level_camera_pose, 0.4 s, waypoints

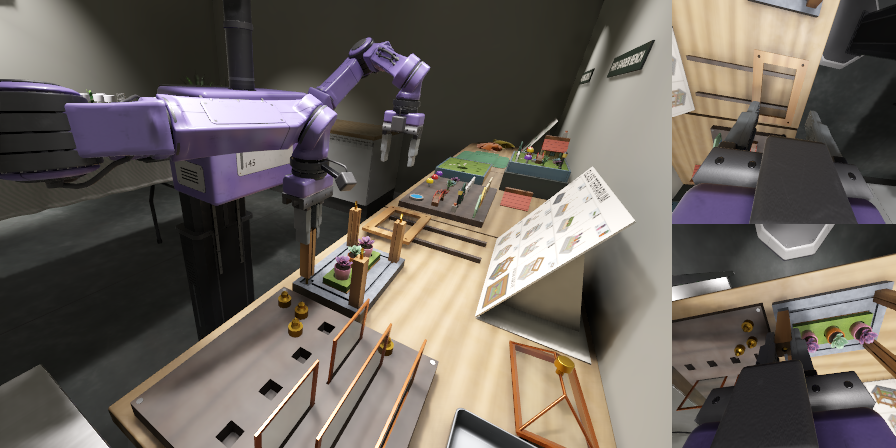R -37 278 528, 0 100 1, 53 -1 85, 21. L 184 185 827, 0 100 0, -85 0 53, 67. Base. Camera 392, 3 43 90, 100 -7 0
R491570382500600501553499585021 L546546457500600500415500553067 B500500500

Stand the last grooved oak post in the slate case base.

R491575382500600500553500585000
